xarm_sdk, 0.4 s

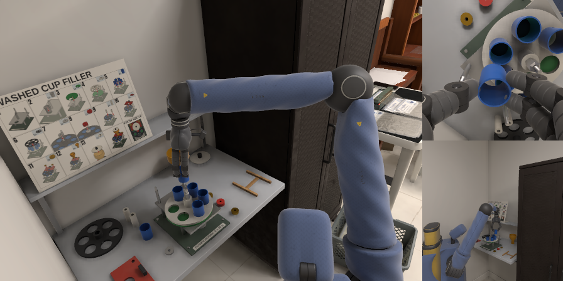R 579 183 215, 1 11 -99, -96 26 2, 29, tips 0 -26 176, 15 25 178, -15 26 178. Base. Camera -241 216 838, 83 -15 -54, -24 -97 -10
arm.set_servo_cartesian([578.9, 183.1, 214.6, 179.0, 6.0, -105.3])
arm.set_gripper_position(163)
arm.move_thumb(0.0, -26.4, 176.2)
arm.move_index(15.2, 25.0, 177.7)
arm.move_middle(-15.2, 25.6, 178.3)
base.move(0.0, 0.0, 0.0)

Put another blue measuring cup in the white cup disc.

arm.set_servo_cartesian([492.8, 221.4, 198.5, 179.2, 6.2, -95.7])
arm.set_gripper_position(82)
arm.move_thumb(0.0, -13.3, 171.9)
arm.move_index(15.2, 15.7, 175.1)
arm.move_middle(-15.2, 14.1, 174.6)
